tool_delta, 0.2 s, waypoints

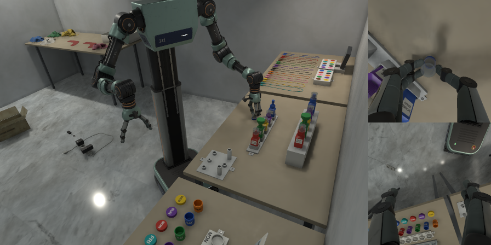R -295 675 969, 0 100 0, 76 0 65, 126, tips 0 -75 146, 12 74 147, -12 74 147. L 362 858 1343, 2 100 -7, -31 8 95, 20, tips 0 18 144, 12 -18 146, -12 -19 146. Base. Camera 897, -5 55 83, 100 9 0

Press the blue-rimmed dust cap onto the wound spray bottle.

R500500500i500500500m500500500 L500500500500500500484t500473486i500524490m500521491 B500500500
